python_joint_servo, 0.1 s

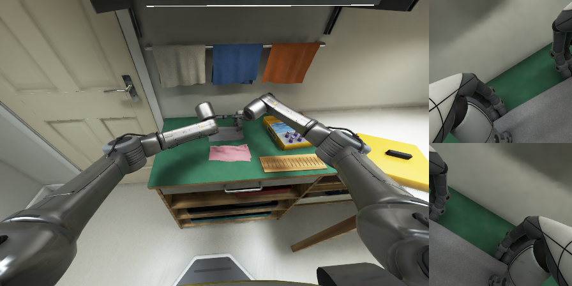R joints 57 41 -47 69 -133 56 -141, 794 -183 16, 6 10 -99, 100 -2 6, 26, tips 16 32 133, 24 72 134, 7 75 135, -11 73 131. L joints 65 18 -68 71 30 -64 75, 793 -36 16, 6 -11 -99, -100 -1 -6, 25, tips 16 -32 133, 25 -72 134, 6 -75 135, -11 -74 131. Torso joints 665. Base. Head -4 45. Camera 138 -6 565, 70 -4 -72, -6 -100 0
right.servo_j([0.997, 0.715, -0.824, 1.197, -2.325, 0.982, -2.455])
right.gripper.move(0.026)
right.move_thumb(0.016, 0.032, 0.133)
right.move_index(0.024, 0.072, 0.134)
right.move_middle(0.007, 0.075, 0.135)
right.move_ring(-0.011, 0.073, 0.131)
left.servo_j([1.139, 0.314, -1.183, 1.233, 0.527, -1.123, 1.314])
left.gripper.move(0.025)
left.move_thumb(0.016, -0.032, 0.133)
left.move_index(0.025, -0.072, 0.134)
left.move_middle(0.006, -0.075, 0.135)
left.move_ring(-0.011, -0.074, 0.131)
torso.move(0.665)
base.move(0.000, 0.000, 0.000)
head.move(-0.064, 0.792)

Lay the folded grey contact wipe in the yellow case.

right.servo_j([0.990, 0.722, -0.825, 1.218, -2.336, 0.982, -2.438])
right.gripper.move(0.029)
right.move_thumb(0.015, 0.028, 0.134)
right.move_index(0.024, 0.074, 0.135)
right.move_middle(0.007, 0.074, 0.135)
right.move_ring(-0.011, 0.072, 0.131)
left.servo_j([1.132, 0.321, -1.183, 1.252, 0.514, -1.128, 1.323])
left.gripper.move(0.026)
left.move_thumb(0.015, -0.030, 0.134)
left.move_index(0.025, -0.071, 0.135)
left.move_middle(0.006, -0.071, 0.135)
left.move_ring(-0.011, -0.072, 0.131)
